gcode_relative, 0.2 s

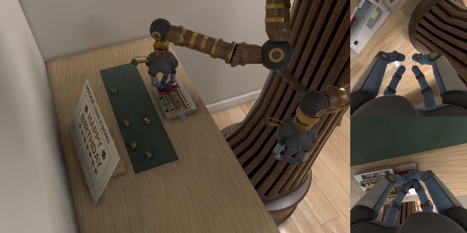R 463 -261 859, 1 0 -100, -86 -50 0, 5, tips 0 -9 178, 16 -7 179, 10 15 178, -11 8 178. L 175 241 835, 0 0 -100, -1 -100 0, 34, tips 0 27 179, 27 0 179, 0 -27 178, -27 0 179. Base. Camera 826 638 1844, -27 -57 -78, -91 42 0

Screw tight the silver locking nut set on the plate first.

T1 G91 G1 X0.6 Y0.0 Z10.2 A0.0 B0.0 C0.0 S0.0
T1 M100 (thumb) 0.0 -14.4 7.4
T1 M100 (index) 14.9 -2.6 10.1
T1 M100 (middle) 1.8 13.7 9.5
T1 M100 (ring) -14.8 1.2 10.8
T2 G91 G1 X0.6 Y-0.1 Z-0.2 A0.0 B0.0 C0.0 S34.5
